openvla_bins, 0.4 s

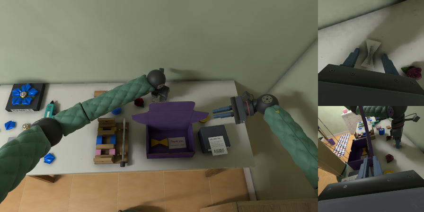R 251 35 928, -93 20 30, -4 -88 47, 13. L 2 -59 1154, 7 30 95, 89 41 -20, 65. Base. Camera 1786, 2 -47 -88

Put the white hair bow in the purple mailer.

128 128 128 128 128 128 31 127 128 128 129 129 128 73 128 128 128
